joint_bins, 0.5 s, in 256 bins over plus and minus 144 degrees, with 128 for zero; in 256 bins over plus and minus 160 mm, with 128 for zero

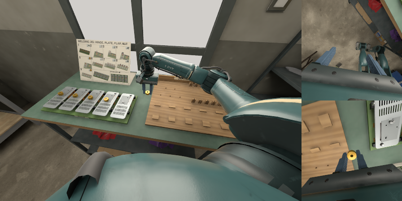R joints 69 38 -64 88 -107 101 -100, 516 -208 93, 1 1 -100, 57 82 2, 27. L joints 138 83 -120 130 -74 100 44, 310 331 209, 0 0 -100, -5 -100 0, 94. Torso joints 372. Base. Head -25 46. Camera 103 -34 481, 63 -30 -72, -43 -91 0

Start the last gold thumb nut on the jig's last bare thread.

134 111 122 116 128 126 94 33 128 128 128 128 128 128 128 219 128 128 128 128 128 128
